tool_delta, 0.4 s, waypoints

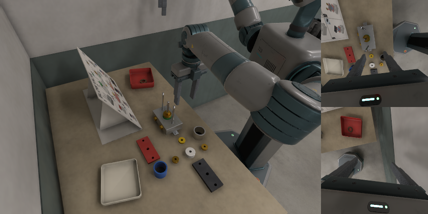R 16 347 1153, 0 100 0, -15 0 99, 128. L 110 500 551, -1 100 0, 88 1 48, 67. Base. Camera 694, 2 71 71, 100 -2 0

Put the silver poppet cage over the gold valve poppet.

R500501500500500500500 L431543569499500499500 B500500500
